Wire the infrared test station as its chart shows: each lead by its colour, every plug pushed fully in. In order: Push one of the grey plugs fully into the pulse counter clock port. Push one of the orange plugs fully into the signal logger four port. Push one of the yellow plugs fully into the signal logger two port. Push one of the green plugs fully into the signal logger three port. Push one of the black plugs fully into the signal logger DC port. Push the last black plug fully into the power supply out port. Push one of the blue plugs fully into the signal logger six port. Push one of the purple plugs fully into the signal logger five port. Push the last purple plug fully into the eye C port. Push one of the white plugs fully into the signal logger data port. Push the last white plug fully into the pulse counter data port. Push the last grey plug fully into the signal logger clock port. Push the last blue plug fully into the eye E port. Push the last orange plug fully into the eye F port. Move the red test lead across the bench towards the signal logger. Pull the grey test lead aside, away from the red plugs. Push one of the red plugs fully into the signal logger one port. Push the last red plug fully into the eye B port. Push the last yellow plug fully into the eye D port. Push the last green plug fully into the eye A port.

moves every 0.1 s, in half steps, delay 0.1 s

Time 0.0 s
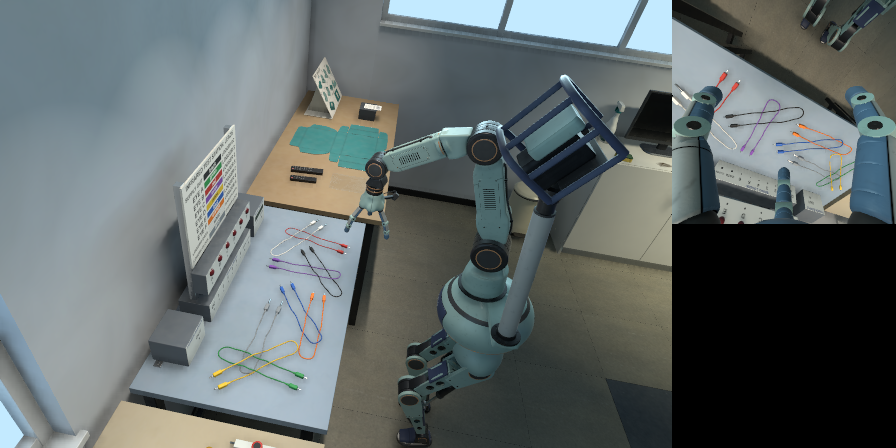C538 R550741566500600500485500401142t500418647i571541647m429541647e619636535

hold
B504500500
B515500500
B530501500
B543501500
B552502500
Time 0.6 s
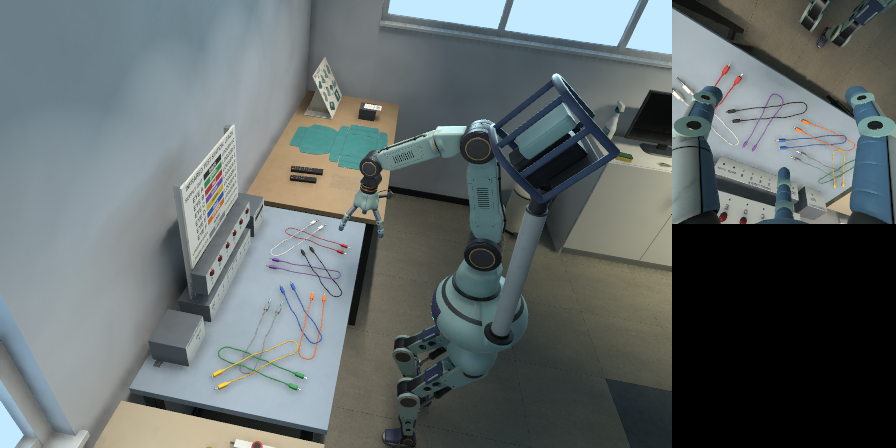C538 R545741566499600500485500401142t500418647i571541647m429541647e613636536

B557502499
B558501499
B555501500
B547501500
B537501500
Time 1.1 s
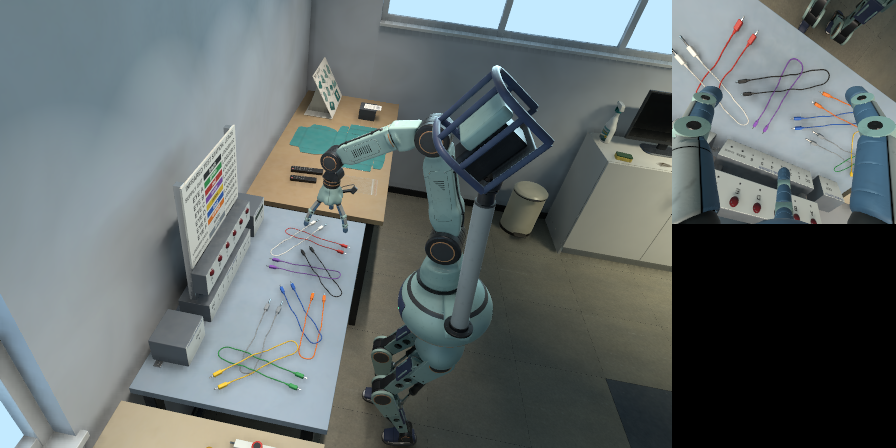C538 R510742571500600500484500401142t500418647i571541647m429541647e583636539

B524501500
hold
hold
hold
hold
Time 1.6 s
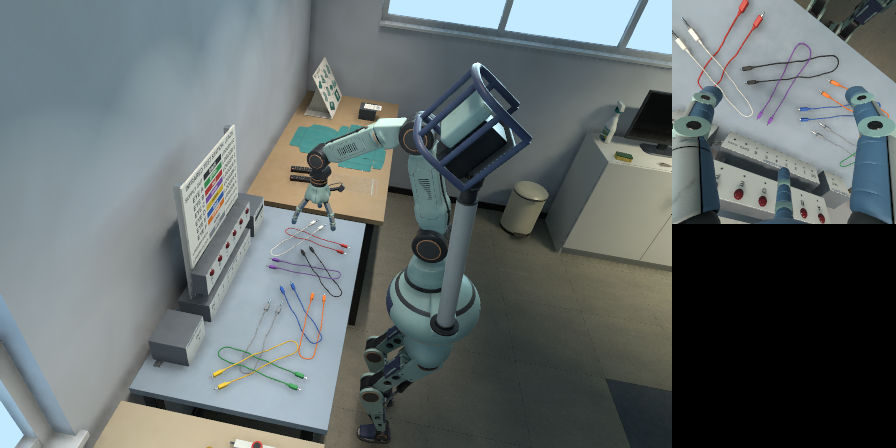C538 R503741571500600500484500401142t500418647i571541647m429541647e571636541

hold
hold
hold
hold
hold
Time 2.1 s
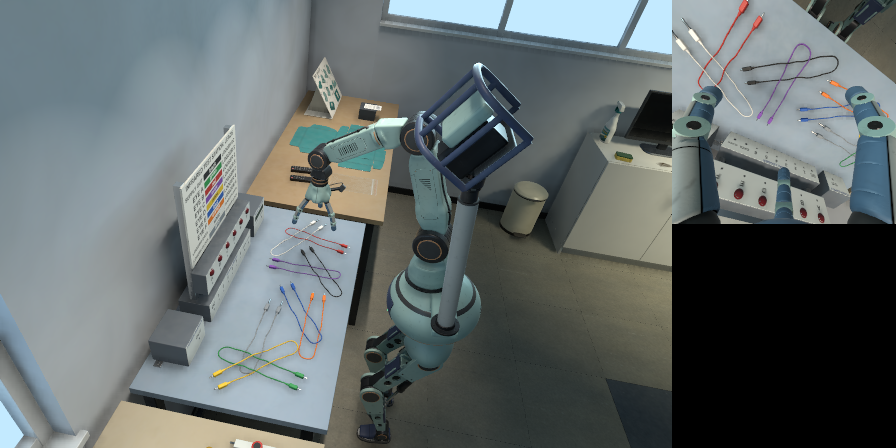C538 R503742571500600500484500401142t500418647i571541647m429541647e572636541

hold
Rt500501499i496498500m504498500
Rt500518506i482489506m518489506
Rt500527507i482489505m518489505
Rt500527506i482489504m518489504
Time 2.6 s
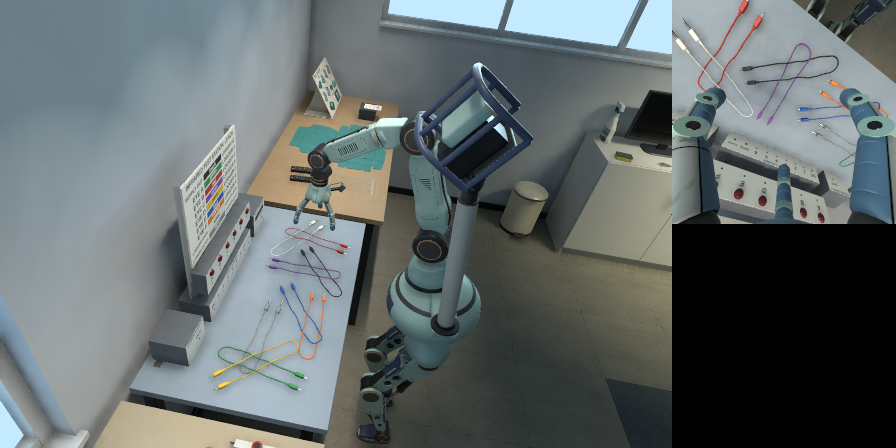C538 R503742571500600500484500401129t500427649i562536649m438536649e572636541

Rt500531502i481489502m519489502
Rt500533498i481490501m519490501
Rt500533494i481490499m519490499
Rt500533489i482490498m518490498
Rt500531485i487492497m513492497
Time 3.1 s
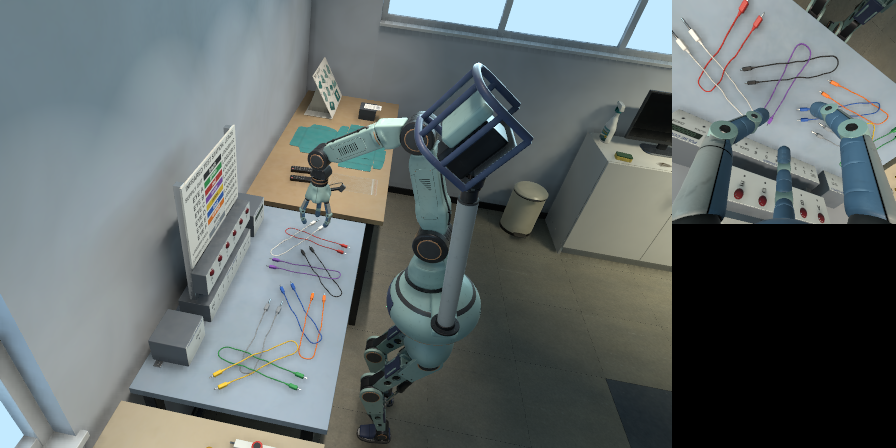C538 R503742571500600500484500401054t500476650i535520652m465520652e572636541

Rt500529482i490494497m510494497
Rt500525479i493496497m507496497
Rt500521481i495497497m505497497
Rt500517483
R502508501t500512484e500508500
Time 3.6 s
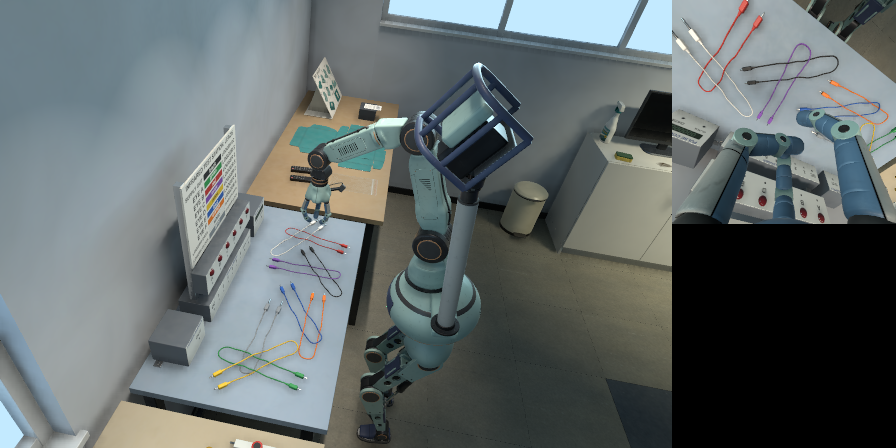C538 R503742571500600500484500401029t500518623i521512648m479512648e572636541

R503520499t500506490e500520500
R503532499t500502495e501536498
R503538499500500500500t500500497e504546498
R501546498t500500497e501552498
R498550499t500500496e498550499
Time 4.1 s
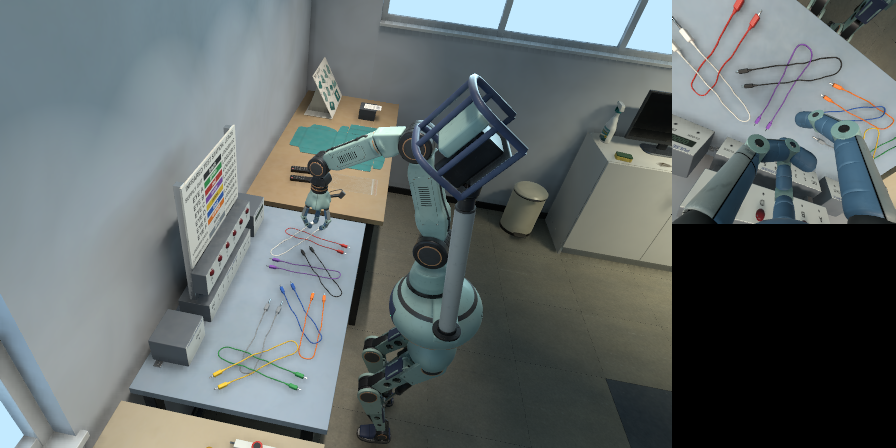C538 R503750571500600500484500401033t500526610i520512647m480512647e572643541

R497548501t500500496e498546499
R499540502t500500497e500542500
R499534502t500500498e503538499
R500536500e500540500
R498540499e500540500
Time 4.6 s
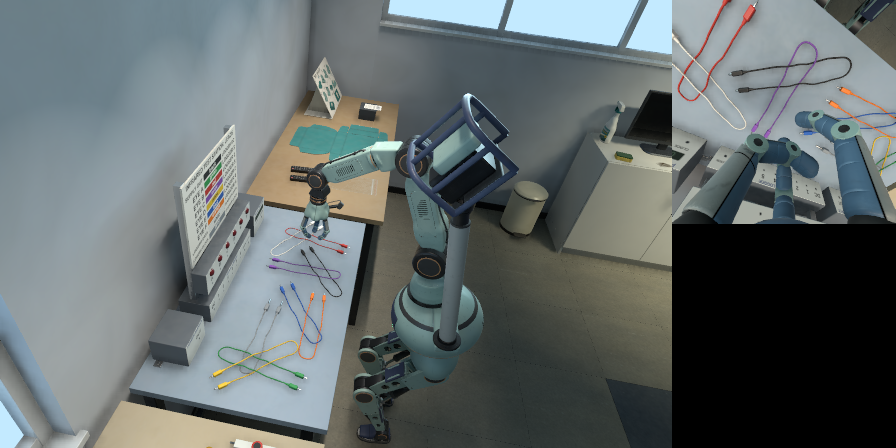C538 R503762571500600500484500401033t500526604i520512647m480512647e572655540

R497538501t500500501e500538500
R499540502e498538499
R500540500t500500502e498538499
R500540500t500500502e498538499
R498538499t500500502e498538499
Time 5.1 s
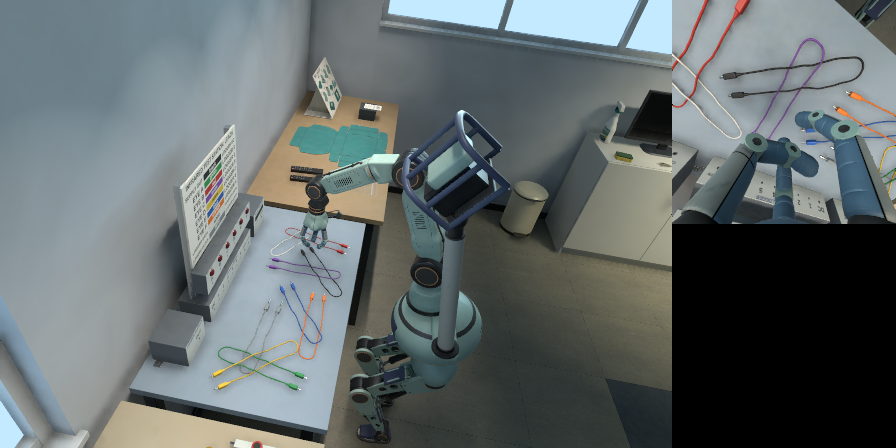C538 R503773571500600500484500401033t500526606i520512647m480512647e571666540

R500538500e499538497
R500538500e499540497
R500540500e499542497
R500540500e499542497
R500534500e502540497
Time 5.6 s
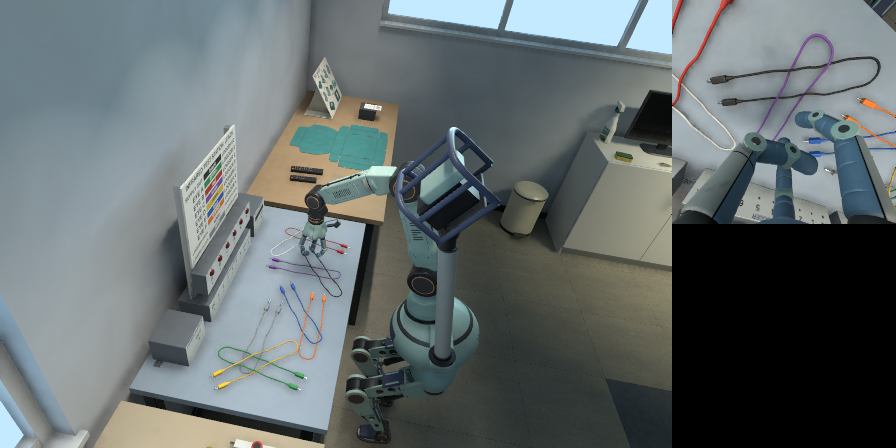C538 R503784571500600500484500401033t500526607i520512647m480512647e571677540

R500522500e505532496
R500512500e505518496
hold
hold
hold
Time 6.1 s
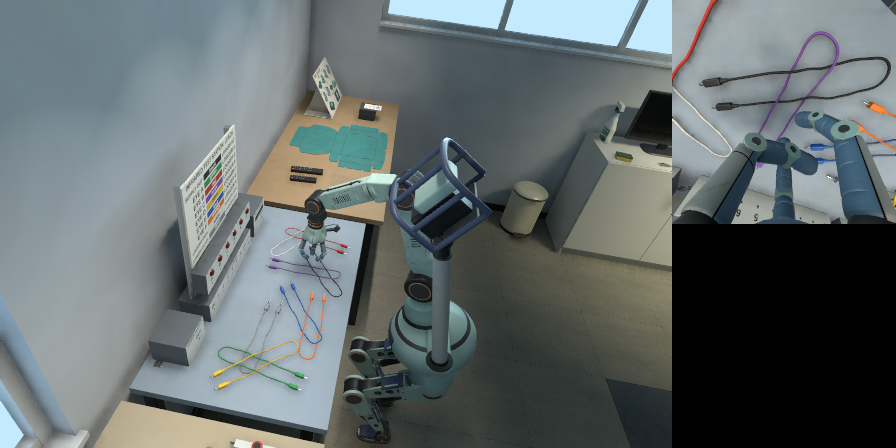C538 R503788571500600500484500401033t500526607i520512647m480512647e572684539

hold
R498500499500502500500
R497500491503516499500
R492498478504534500500
R489498469507552500500
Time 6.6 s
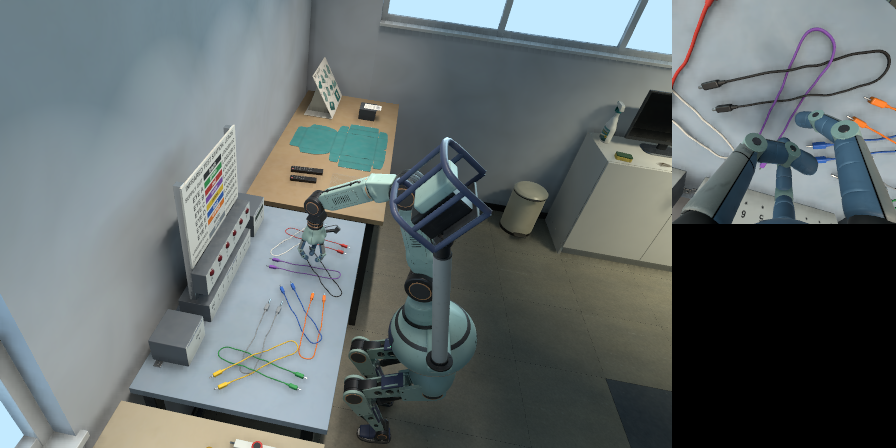C538 R502788571500600501479501402033t500526607i520512647m480512647e572684539

R485496460509566501500
R483496456511572502500
R483496453511574502500
R482498450509574504500
R480498449510574506500
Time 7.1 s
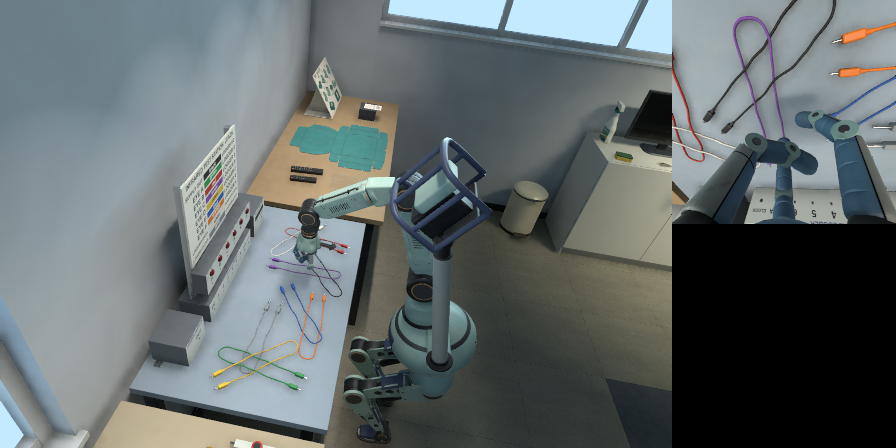C538 R498786559502599510423508437033t500526607i520512647m480512647e572683537

R479498448512574508500
R479500448511574509500
R477500447511574509500
R476500449511572512500
R476500449513574513500
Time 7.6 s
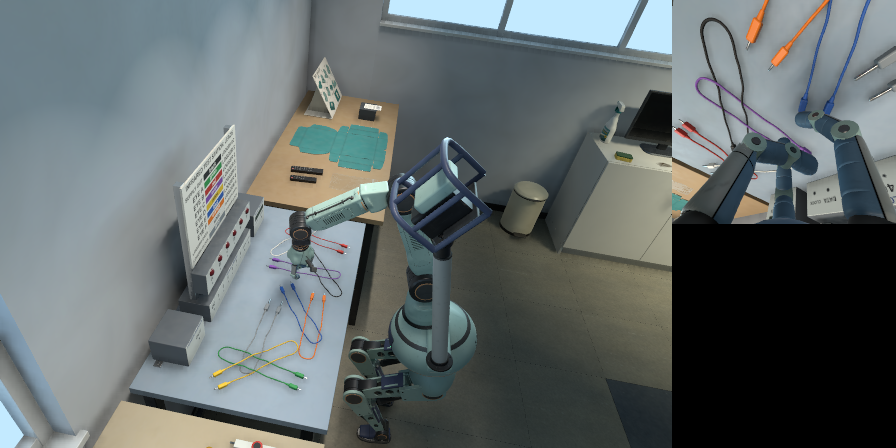C538 R492786545504598519400504502033t500526607i520512647m480512647e567685534

R476500449512572515500
R474502448512572515500
R474504448513572518500
R475506451514572519500
R475506451513572520500
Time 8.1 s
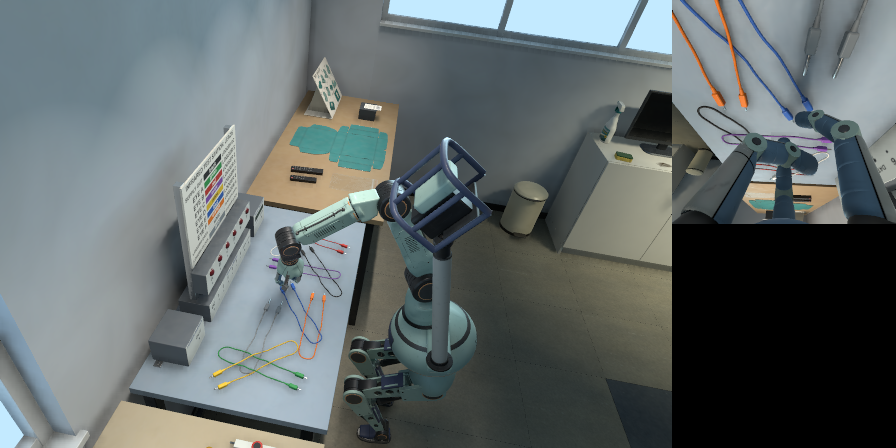C538 R485786531506596528425486564033t500526607i520512647m480512647e559689530

R474508452513570520500
R474508452515570521500
R474512455514570523500
R475516458514568526500
R478520464514560523500
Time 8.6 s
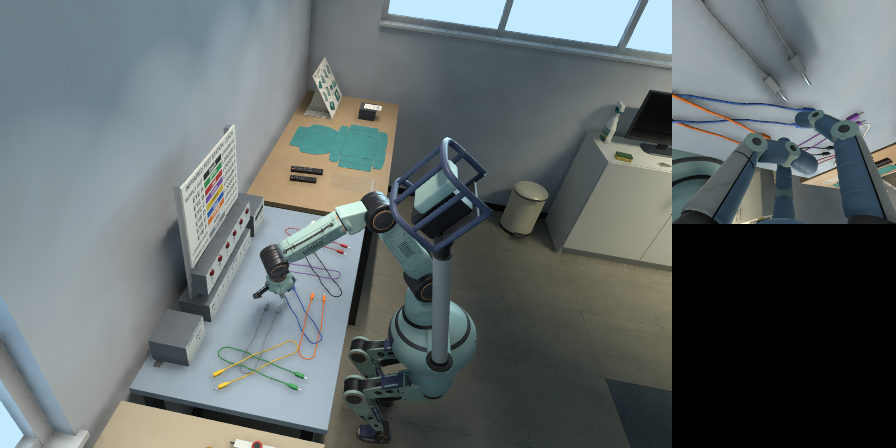C538 R478788518508593535485466593033t500526607i520512647m480512647e549696523

R482522472511552519500
R487524482507532512500
R495522490503514507500
R499514494
hold
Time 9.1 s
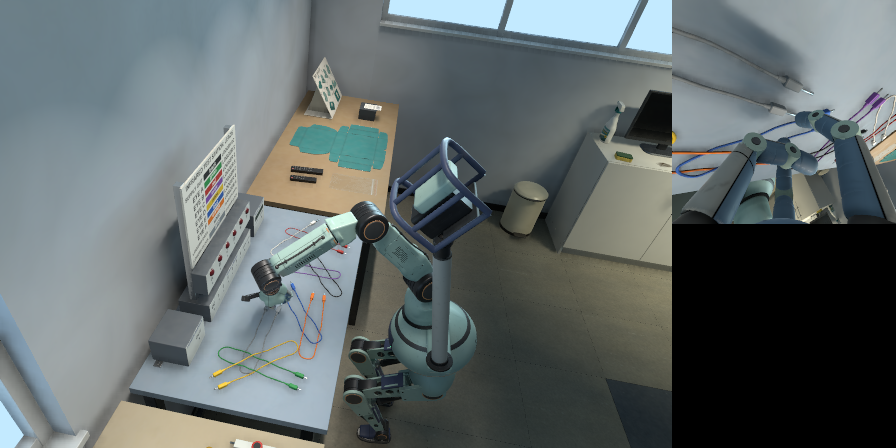C538 R474794512509591540520459589033t500526607i520512647m480512647e542702517

R500502500500500500500
hold
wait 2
R500522496500504500500
R501544491500506500500
R500548493
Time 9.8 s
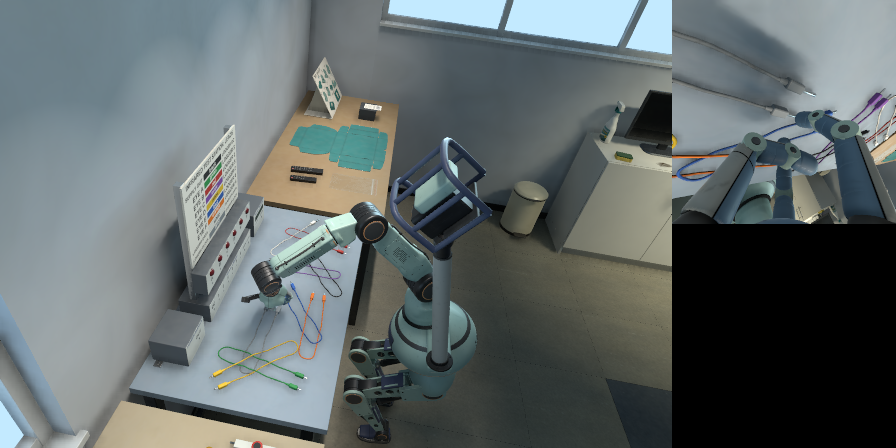C538 R474796512510591539521459589033t500526607i520512647m480512647e541703517

R501538498
R502524501
R500518500
R500512500
R500508500
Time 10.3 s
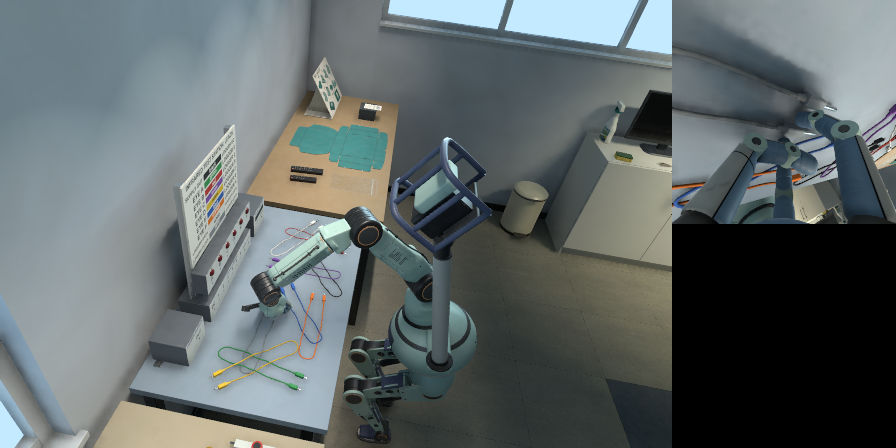C538 R474806511510591540522459589033t500526607i520512647m480512647e538706515

Ri500499500m501499499
Ri499498500
Ri499497500m502497499
Ri499496501m502496500
Ri499495501m503496500
R502502501498498499500i500494501m503496501
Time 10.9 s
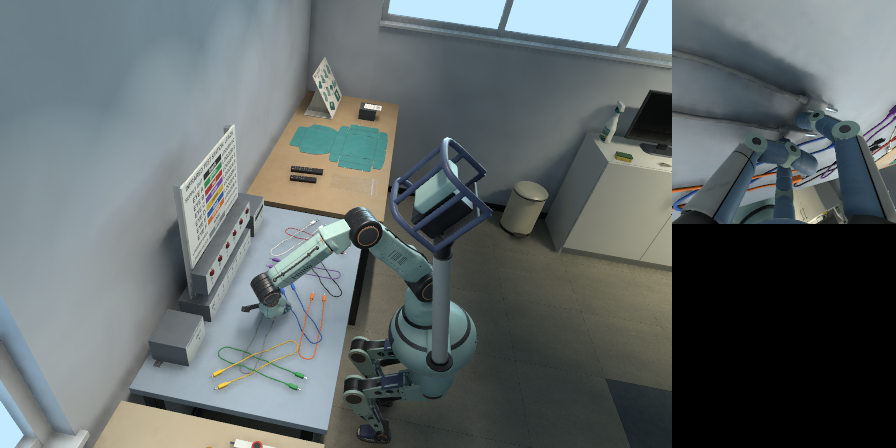C538 R474806511510591540522459588033t500526607i520512646m480512646e538706515

R502498501498494499500
R502498501i500500499m498502500
Ri500502498m497504499
Ri501505497m497503499
Ri501502499m499501500
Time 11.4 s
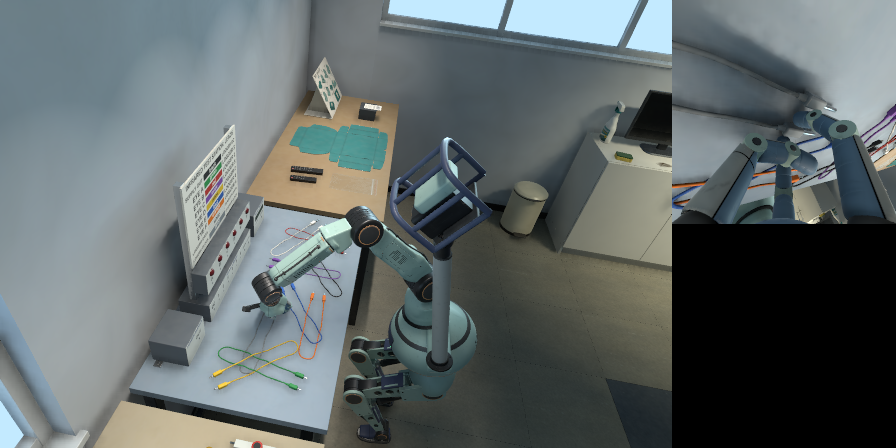C538 R475805511509591540520459589031t500526607i519510646m481511647e539705515

Ri493496501m507496501
Ri491494499m511493497
Ri490493498m512493496
Ri488492495m513492494
Ri487493494m514493493
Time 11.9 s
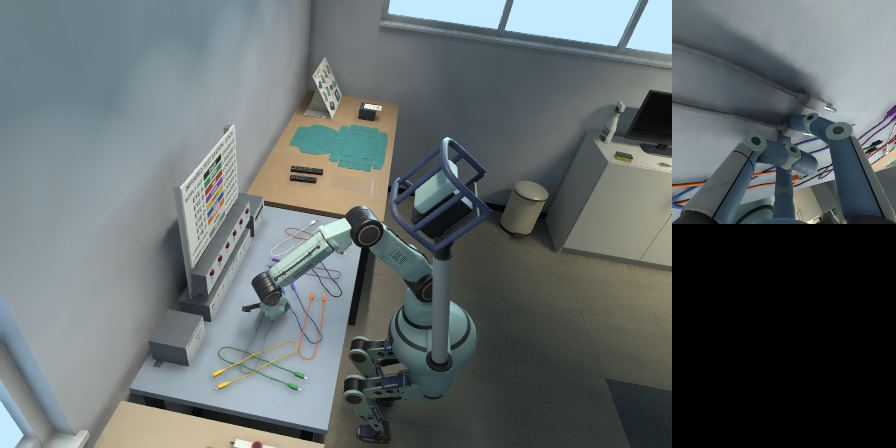C538 R475805511509591539520460589022t500526607i514508646m487507645e539705516

Ri486494493m515494492
Rm515497492
Ri487497494m514499493
hold
Rt500500498
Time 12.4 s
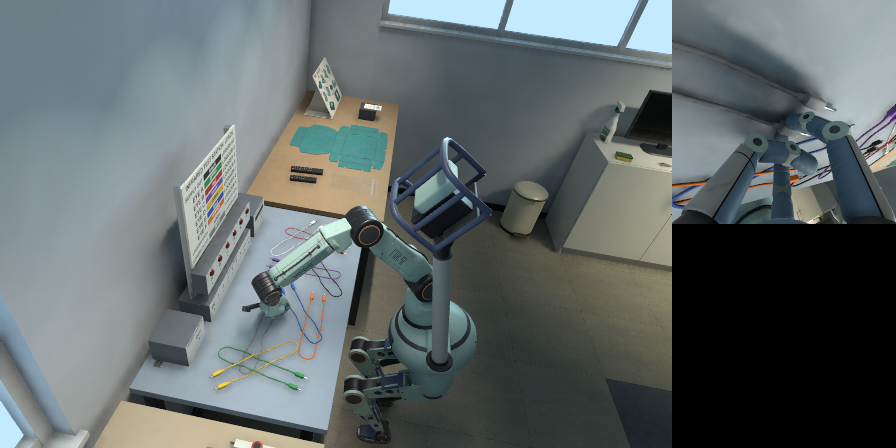C538 R475805511509591539520460589019t500526608i513504645m489502644e539705516

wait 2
R503470502
R507438507
R510420511494498498500
R511418512489494498500
R506448509492496497500
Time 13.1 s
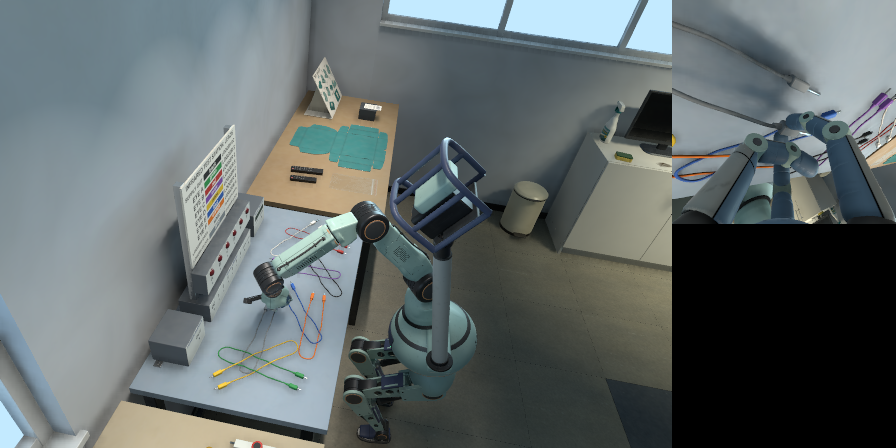C538 R476794513509592538519461590019t500526605i513503645m489502644e544700518

R502482504
hold
hold
hold
hold
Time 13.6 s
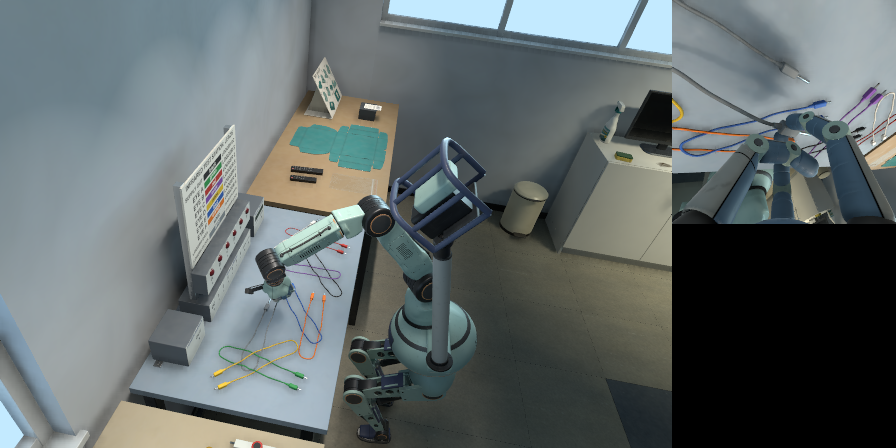C538 R477787514509593535517464592019t500526605i513503645m489502644e547698520

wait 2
R502480501496498500500
R503460502490494501500
R504452500487486501500
R506450499487476501500
R506452494489470502500
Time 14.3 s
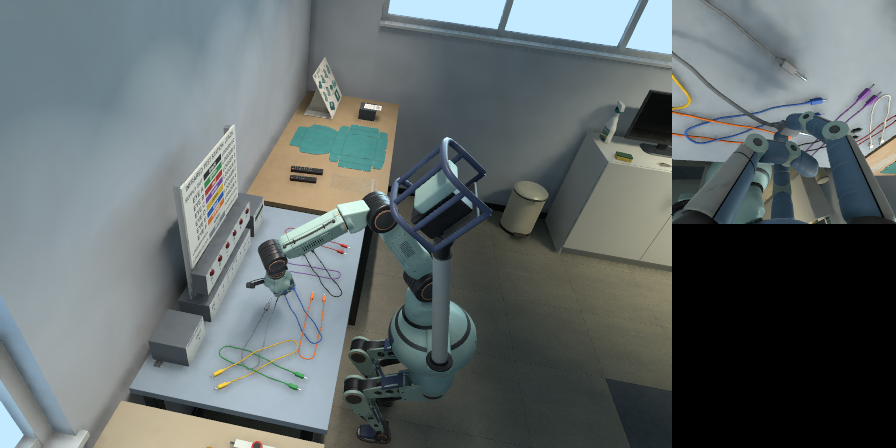C538 R478780514507595530512470595019t500526606i513504645m489502644e551694522

R504454493489466502500
R504452491488464504500
R504444491487464506500
R504428491484460506500
R504414491481456507500
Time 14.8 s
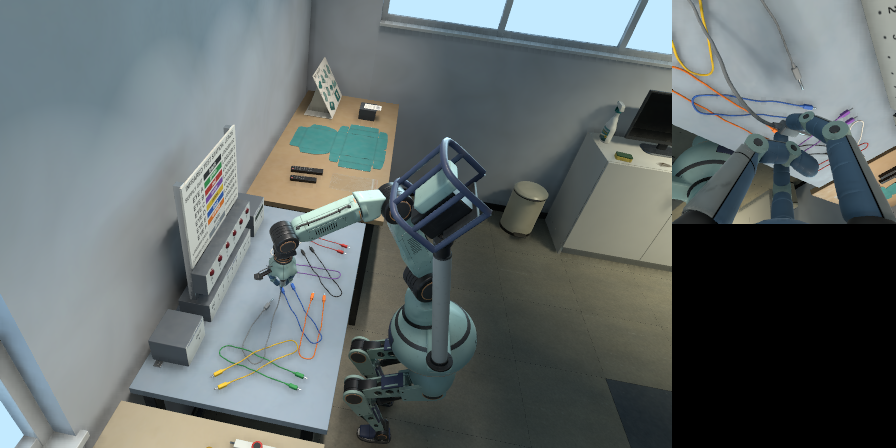C538 R478767511496598519482480596019t500526605i513504645m489502644e561688526

R506408487481448511500
R505410484481440514500
R504412483484434518500
R500414481484430521500
R500416478487432525500
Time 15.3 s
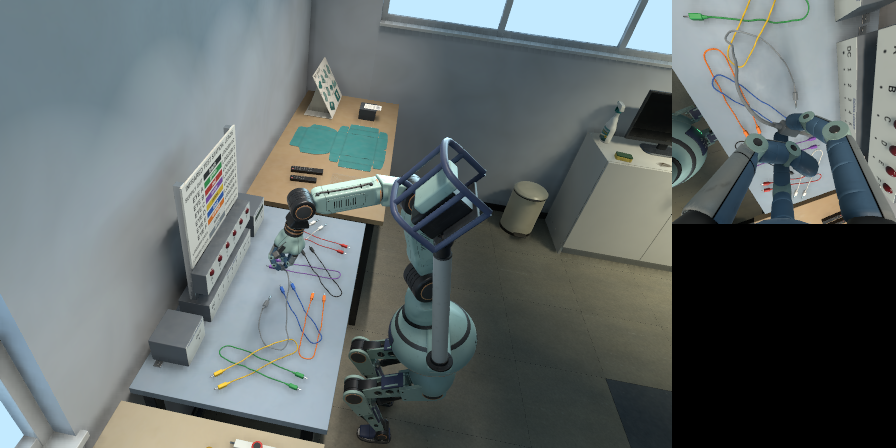C538 R479743507480598496437490577019t500526606i513504645m489502644e575682532

R500416478489436528500
R499414476488436533500
R499414476490438534500
R497412475492440538500
R496416473493444541500
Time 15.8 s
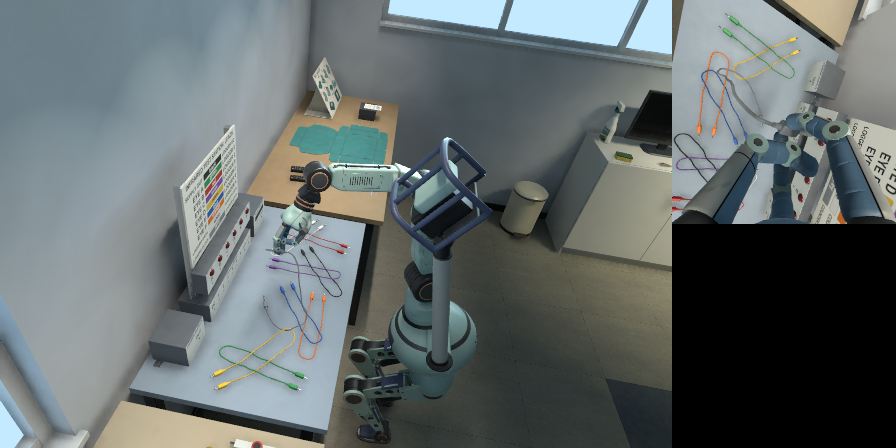C538 R479718500464588469408472529019t500526605i513504645m489502644e585680534

R496412473495446544500
R496412473497450546500
R497410472497452546500
R495408471497456546500
R495410471497462541500
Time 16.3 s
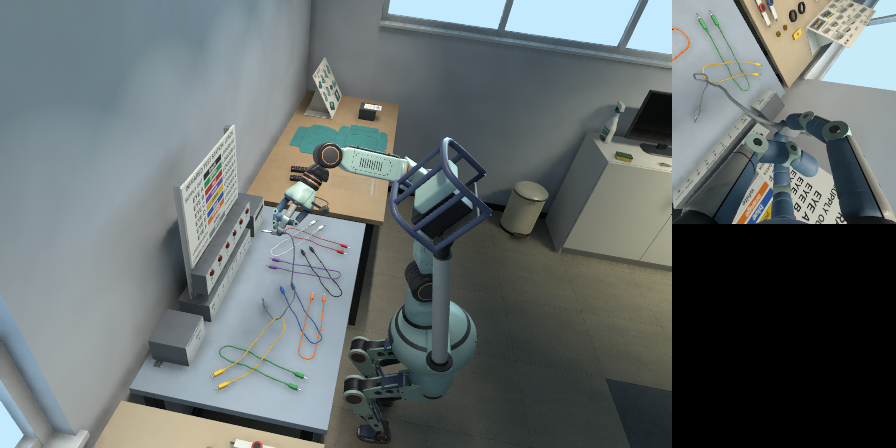C538 R478694491453569445424437486019t500526606i513503645m489502644e588679535

R495414471499468535500
R496424473499472531500
R496434476498476529500
R497444482497480527500
R498448484498482525500
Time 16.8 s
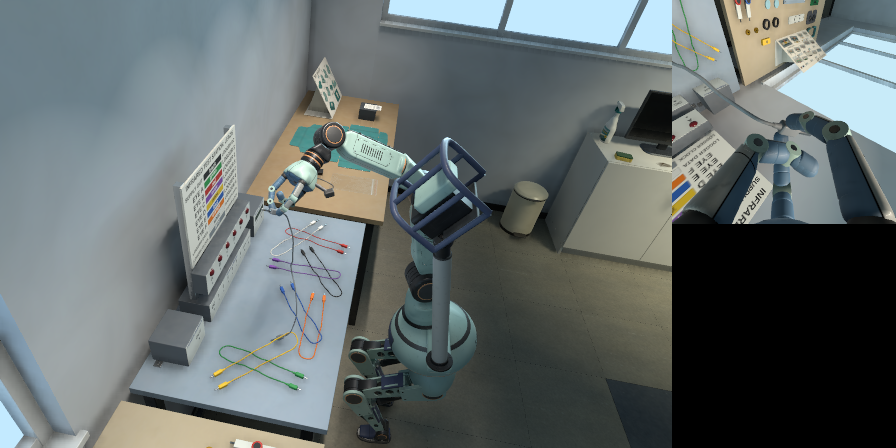C538 R476671484451553430455416468019t500526605i513503645m489502644e582680534

R496452483498486522500
R497452482498490518500
R499452483499492513500
R498458484500494507500
R497474491
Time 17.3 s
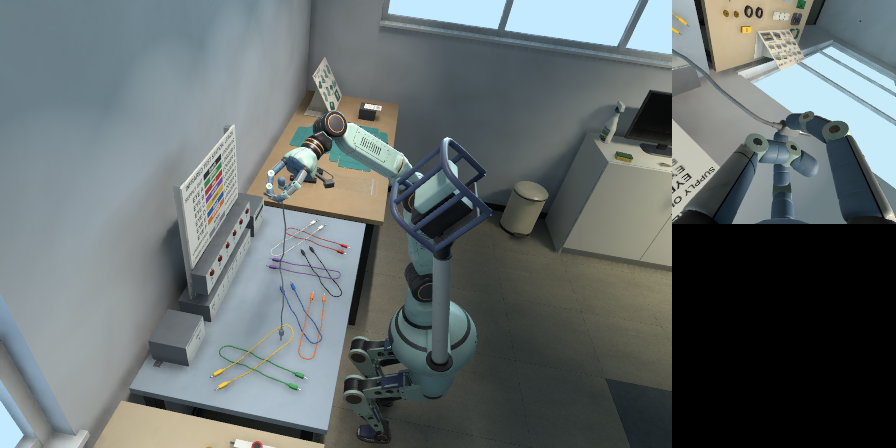C538 R476657479452543424476410464019t500526606i513503645m489502644e575682533

hold
hold
hold
R500500500
hold
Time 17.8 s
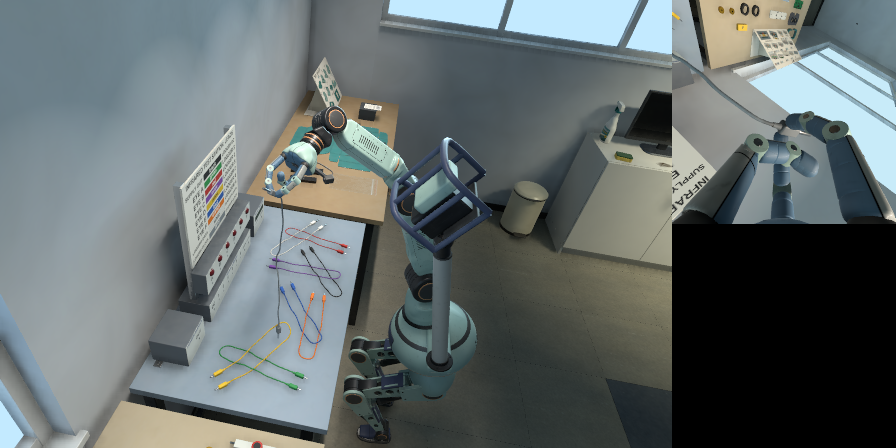C538 R476653478452543423477410464019t500526605i513503645m489502644e571684532

hold
hold
hold
hold
hold
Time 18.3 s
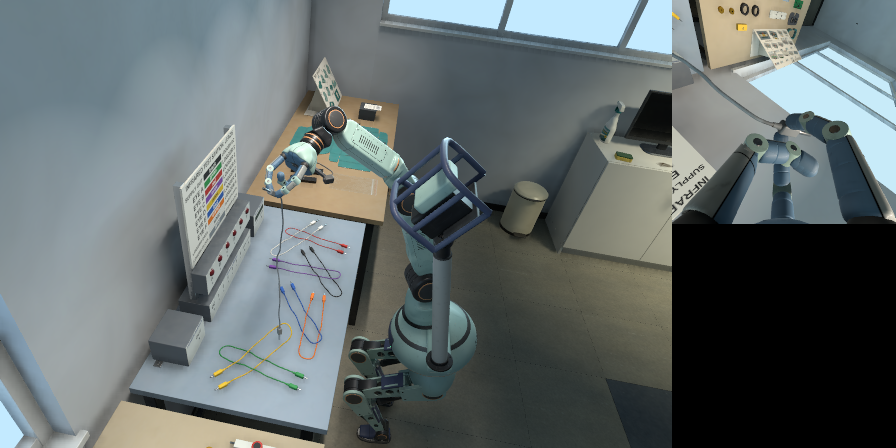C538 R476653478452543423477410464019t500526606i513503645m489502644e571684532

hold
hold
R508492495496498502500
R514486490492496505500
R516484489491494506500
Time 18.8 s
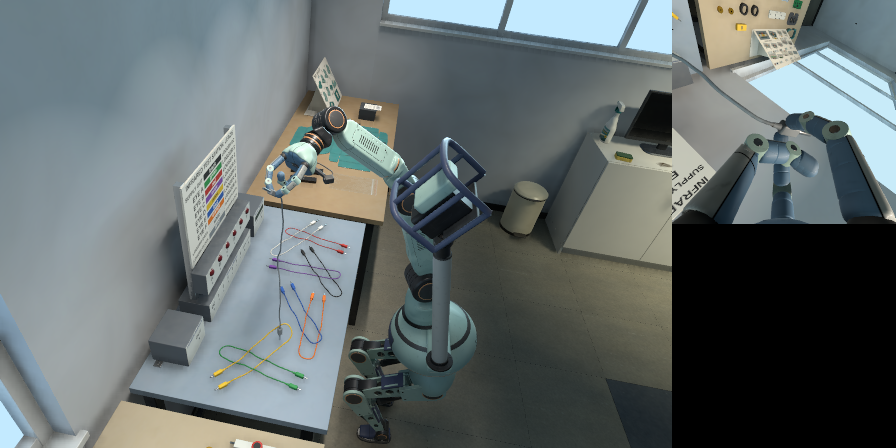C538 R476653477452542423478409465019t500526605i513503645m489502644e572683532

R515484488491494506500
R515484488491496503500
R518484487491496503500
R516484489490496505500
R516482489491496506500
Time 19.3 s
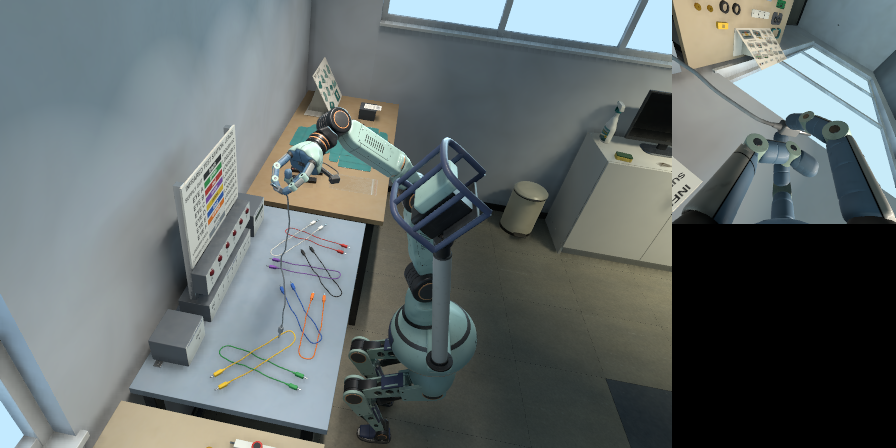C538 R480649474454533418483406471019t500526606i513503645m489502644e577682533

R515486488492494505500
R514486490492494505500
R509490494493498503500
hold
hold
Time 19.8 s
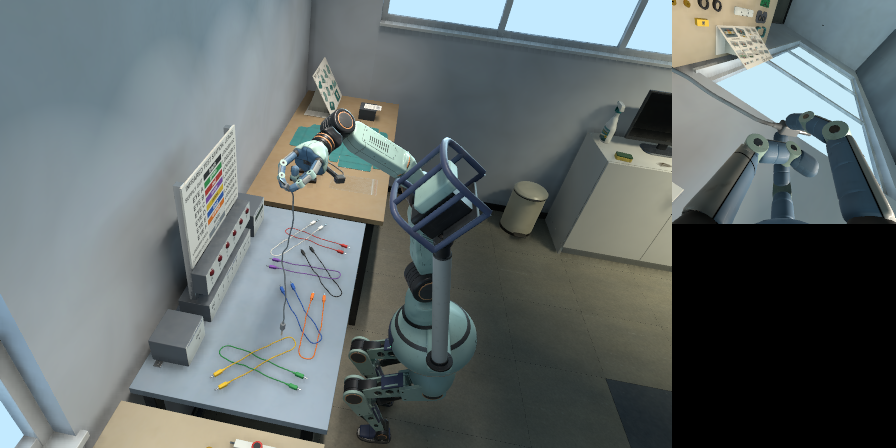C538 R485644471456524414489403478019t500526605i513503645m489502644e581681534

hold
hold
hold
hold
hold
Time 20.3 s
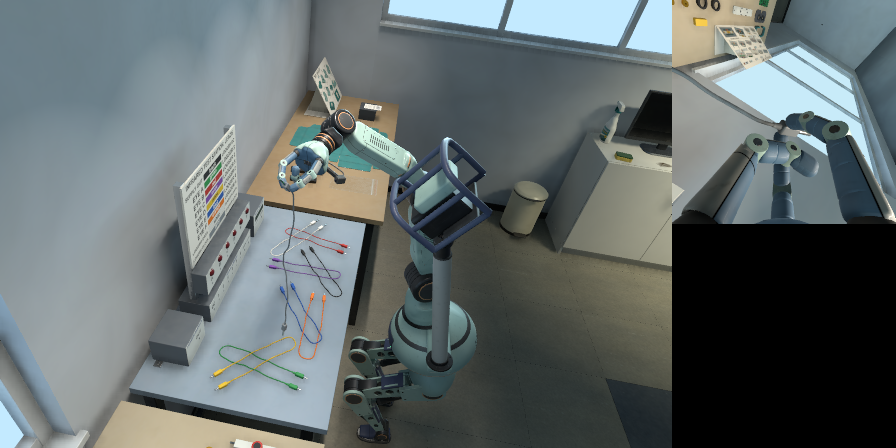C538 R485644471456524414489403479019t500526606i513503645m489502644e581680534

hold
hold
R503502514
R505502529
R509504546
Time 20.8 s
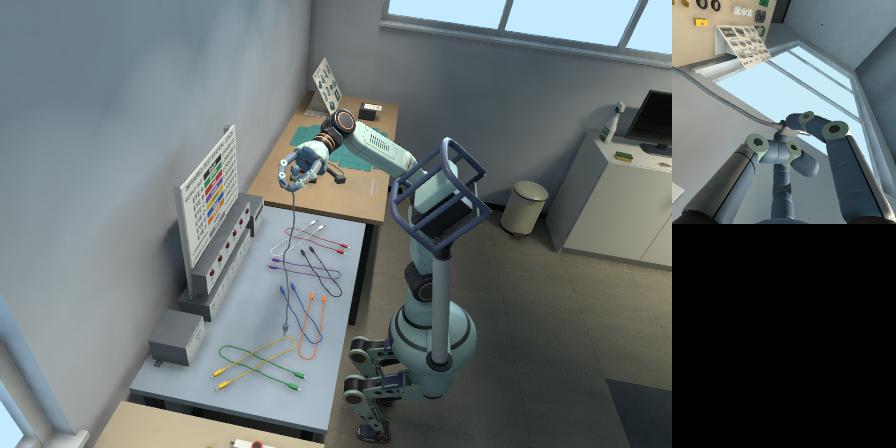C538 R485644471456524413489403479019t500526605i513503645m489502644e582680534

R509506556
R510506559501500498500
R510506559503500495500
R510504561503502495500
R512506570503504495500
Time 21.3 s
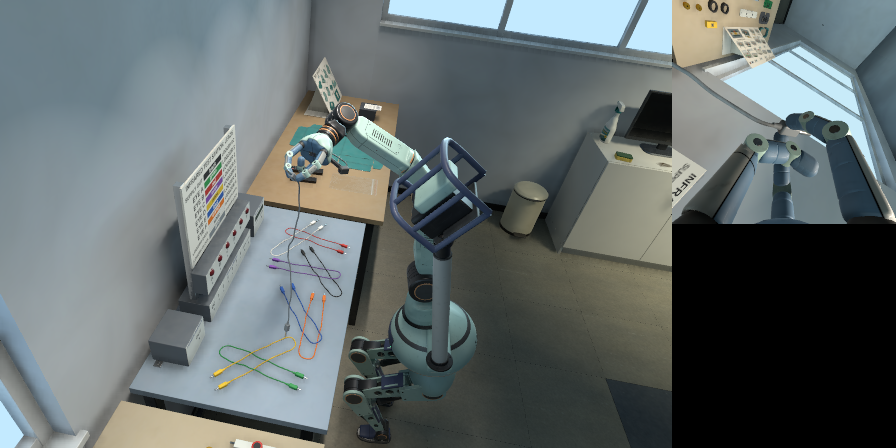C538 R487646485456525414488403478019t500526606i513503645m489502644e585680534

R516508582503508495500
R518508595502514497500
R520508606502516497500
R522508614503516499500
R521510616504518498500
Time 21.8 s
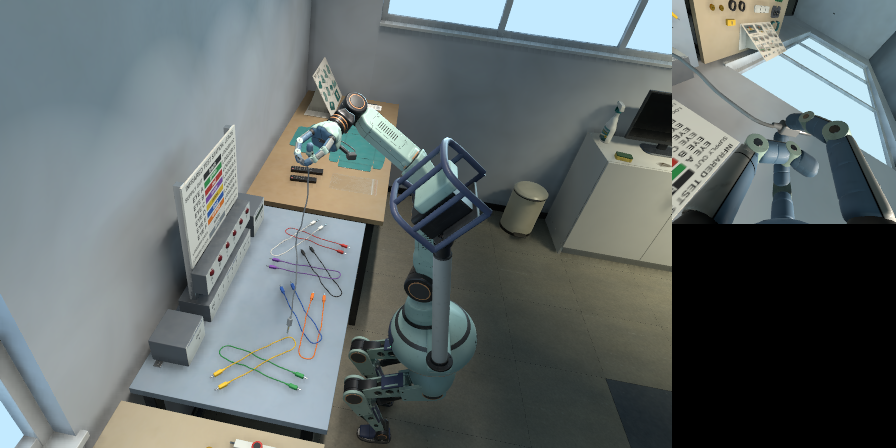C538 R492648510449528419482404478019t500526605i513503645m489502644e588679531

R523510617503522495500
R524508615504526493500
R525508616505530492500
R524506615504534491500
R525506613504536491500
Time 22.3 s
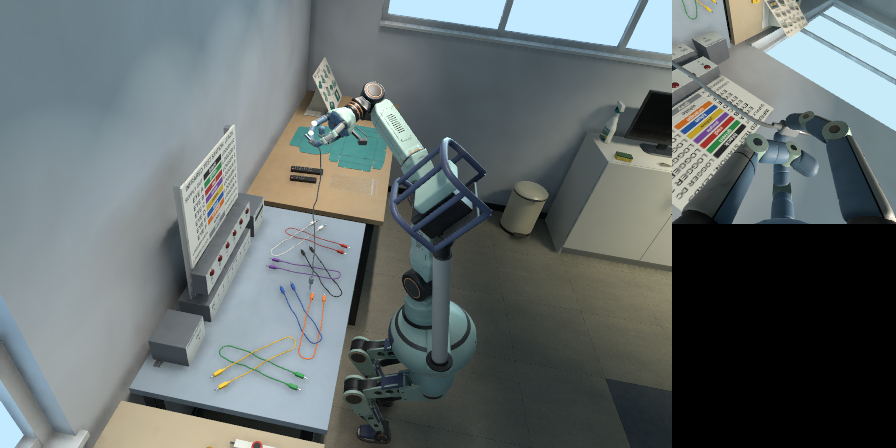C538 R497650539436533431475406479019t500526606i513503645m489502644e585680531

R524506615504538493500
R524506615504538498500
R524506615506536499500
R523506617507538497500
R522506614505538496500
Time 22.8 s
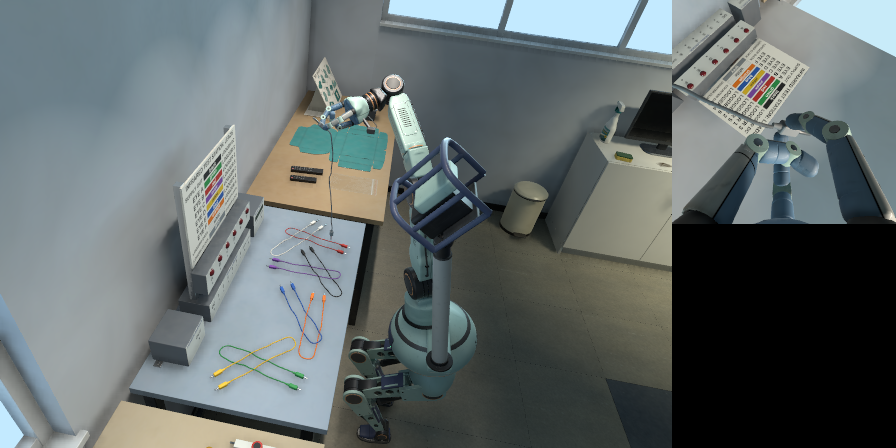C538 R504651571418538457464408486019t500526605i513503645m489502644e583680536

R524508615506538494500
R520512613505536492500
R515518614502534489500
R507530604500530488500
R499544594501526487500
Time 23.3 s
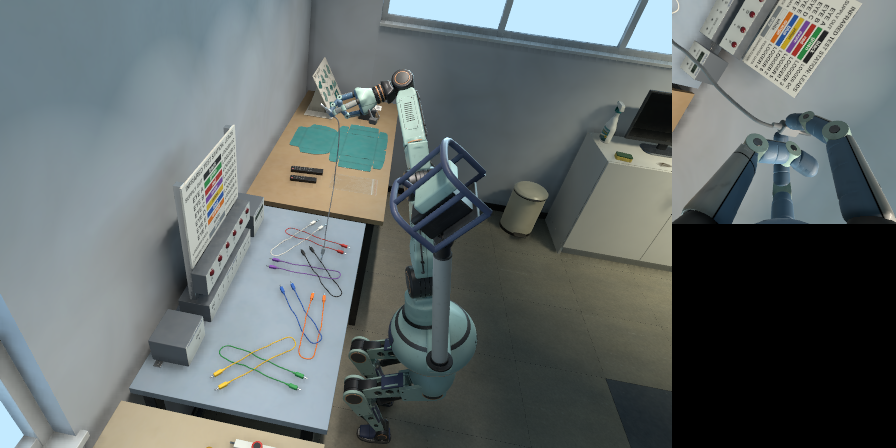C538 R510654605411545490455411496019t500526606i513503645m489502644e582682547

R493552581501520487500
R490556575500518486500
R490560567498516484500
R486564562498514484500
R482570555498512484500
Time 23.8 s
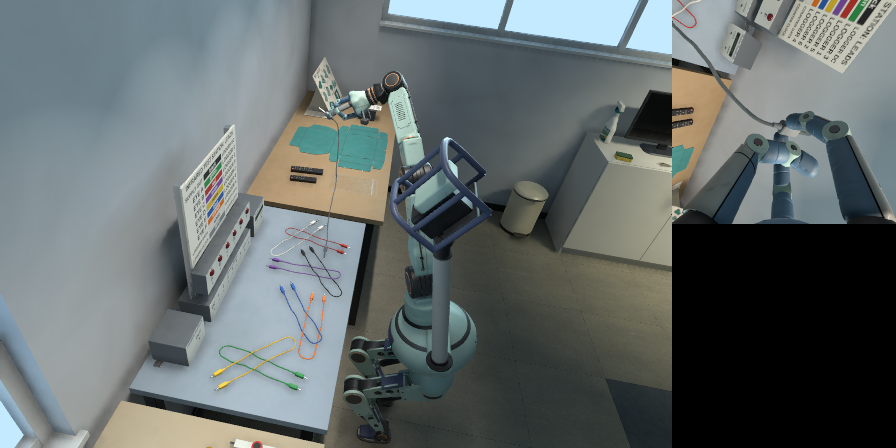C538 R509669628418556506444417506019t500526605i513503645m489502644e581685558

R479580548496510481500
R471590534495508478500
R465598521493506477500
R461604506492502478500
R461604498492500478500
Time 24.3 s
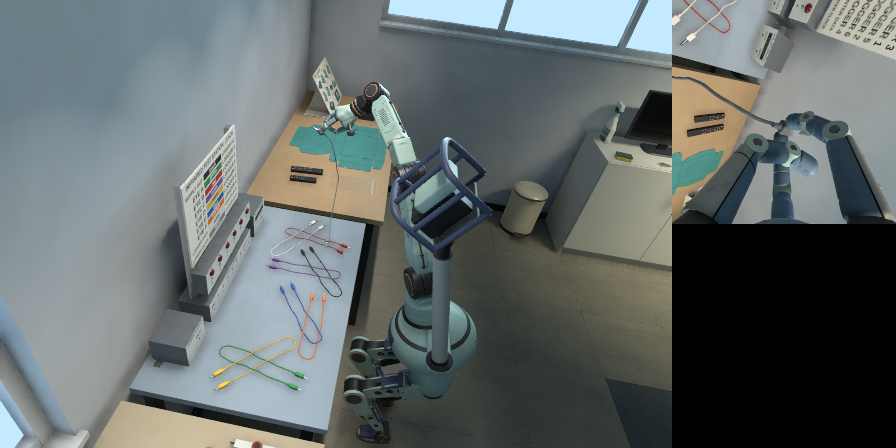C538 R502693640430571509431429515019t500526606i513503645m489502644e576688563

R459606493494500480500
R458610487495498482500
R457610482498498484500
R458608480500498486500
R457608475500496486500
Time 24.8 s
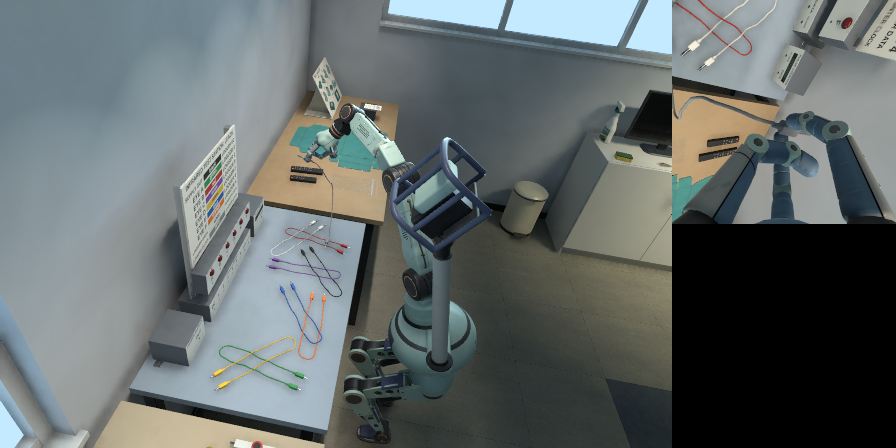C538 R491723638443582504420443518019t500526605i513503645m489502644e570690562

R458608473500496488500
R459604471501496491500
R458606469501496491500
R457608467503494492500
R457608470503494495500
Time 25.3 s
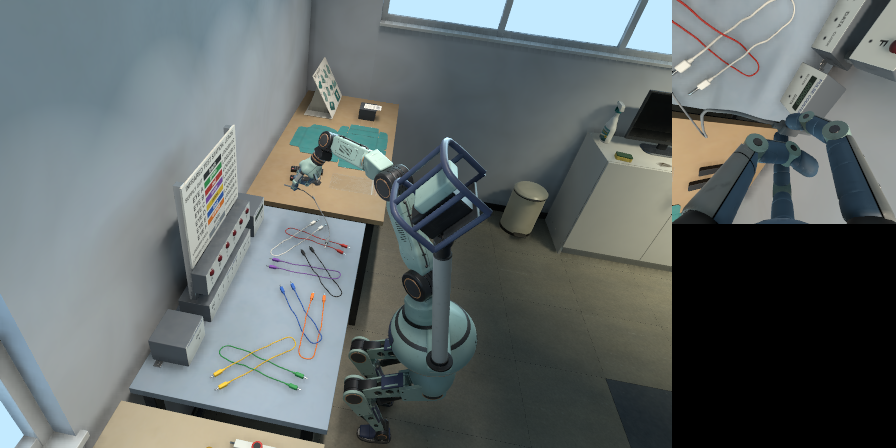C538 R481749631451587503414451515019t500526606i514503645m489502644e563692561

R457600475504494498500
R456590479503494499500
R460580484503496499500
R466570486503498499500
R472562484503498499500
